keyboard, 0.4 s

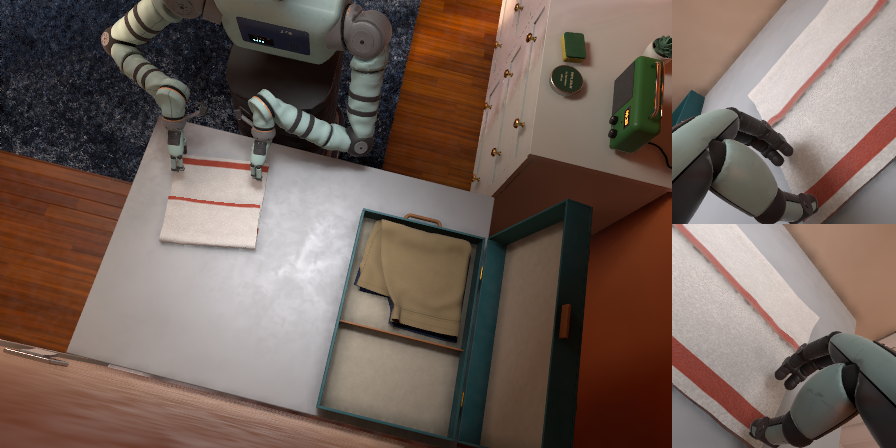R -348 1458 671, 0 100 -5, -11 -5 -99, 40, tips 13 13 105, 18 66 105, 3 66 105. L -128 1459 651, 0 100 -4, 11 4 99, 40, tips 13 -13 104, 18 -66 106, 3 -66 105. Base. Camera 1495, 6 95 31, 100 -7 0

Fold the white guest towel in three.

R> a2 f5 w13 i2 x1 L> d1 f4 w13 i2 x1
